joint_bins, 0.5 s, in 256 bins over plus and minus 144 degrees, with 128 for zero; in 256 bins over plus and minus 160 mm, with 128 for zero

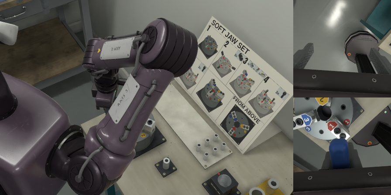R joints 144 14 -130 128 -42 28 -95, 350 -56 1054, 0 0 -100, -93 -38 0, 19. L joints -25 145 26 89 -78 48 120, 495 347 1213, 0 0 -100, 0 -100 0, 110. Torso joints 777. Base. Camera -191 -500 1973, 55 31 -78, 51 -86 1

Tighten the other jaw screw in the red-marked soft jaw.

129 127 126 129 131 128 82 0 128 128 128 128 128 128 128 255 128 128 128 128
